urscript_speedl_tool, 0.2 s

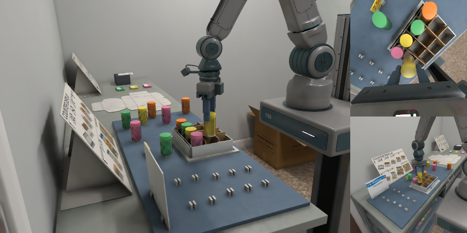R 101 314 919, 0 100 0, 45 0 89, 40. Camera 467, -2 32 95, 100 5 0

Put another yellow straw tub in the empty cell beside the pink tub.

speedl(in_tool([0.000, -0.001, 0.011, 0.00, 0.00, 0.00]), a=5)
rq_move(168)
